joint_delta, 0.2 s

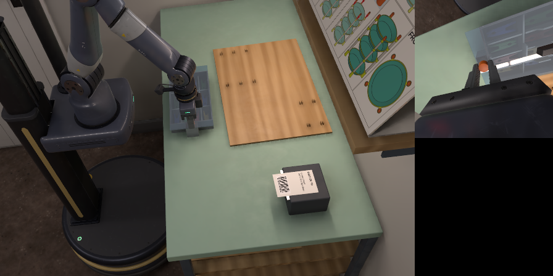R joints 20 26 109 1 44 -20, 391 -120 904, 1 0 -100, 1 100 0, 21. Torso joints 493. Base. Camera 458 -1029 1922, -1 63 -77, 99 -8 -8

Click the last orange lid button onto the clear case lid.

R501498499500503500511 B500500500
